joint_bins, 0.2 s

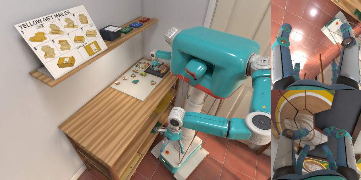R joints -39 4 65 94 22 -84 -45, -184 -606 864, -24 -7 -97, 84 -51 -17, 48, tips 0 -31 123, 31 0 123, 0 31 123, -31 0 123. L joints 71 38 -77 91 -101 80 -23, 462 139 1042, 0 0 -100, 0 -100 0, 126, tips 0 73 123, 73 0 123, 0 -73 123, -73 0 123. Torso joints 648. Base. Camera 851 364 1797, -45 -60 -66, -77 63 -5

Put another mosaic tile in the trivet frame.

130 129 131 137 130 118 136 103 128 126 128 130 128 128 128 130 128 127 128 128 128 128 128 128 128 128 128 255 128 128 128 128 128 128 128 128 128 128 128 128 128 128 128 128
